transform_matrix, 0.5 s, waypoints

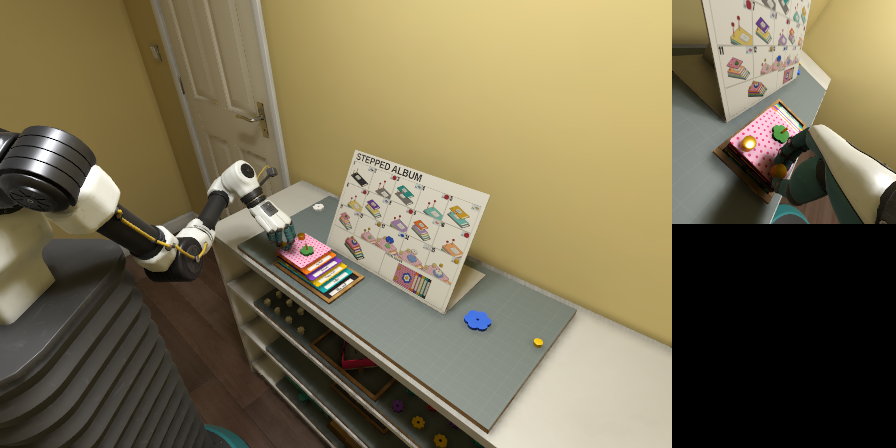R 426 -369 885, 0 0 -100, -50 -87 1, 12, tips 14 31 125, 24 59 125, 8 58 125, -10 43 56, -22 42 51. Base. Camera -468 -675 1558, 82 14 -56, 11 -99 -8
matrix: 0.866 -0.499 -0.003 0.426 -0.499 -0.866 -0.005 -0.369 0.000 0.006 -1.000 0.885; gripper: 0.012; thumb: 0.014 0.031 0.125; index: 0.024 0.059 0.125; middle: 0.008 0.058 0.125; ring: -0.010 0.043 0.056; little: -0.022 0.042 0.051
base: 0.000 0.000 0.000

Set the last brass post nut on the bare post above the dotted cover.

matrix: 0.971 0.239 0.001 0.427 0.239 -0.971 0.005 -0.369 0.002 -0.004 -1.000 0.887; gripper: 0.029; thumb: 0.013 0.025 0.124; index: 0.024 0.068 0.125; middle: 0.007 0.069 0.125; ring: -0.010 0.042 0.059; little: -0.022 0.041 0.053
